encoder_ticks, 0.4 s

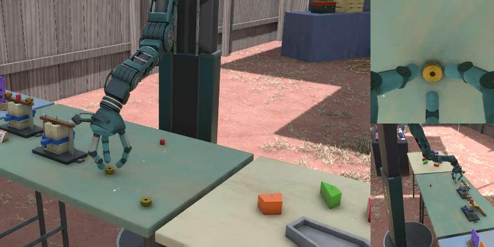R joints -1 19 60 -20 -44 -148, 544 -16 37, 0 0 -100, -93 36 0, 38, tips 0 -27 152, 24 14 153, -24 14 153. Torso joints 825. Base. Camera 1579 559 555, -90 -30 -32, -33 95 2
2034,2269,2733,1817,1553,368,38,0,-27,152,24,14,153,-24,14,153,825,0,0,2048

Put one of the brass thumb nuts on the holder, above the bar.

2034,2286,2653,1790,1611,403,38,0,-28,153,23,13,153,-23,13,153,825,0,0,2048
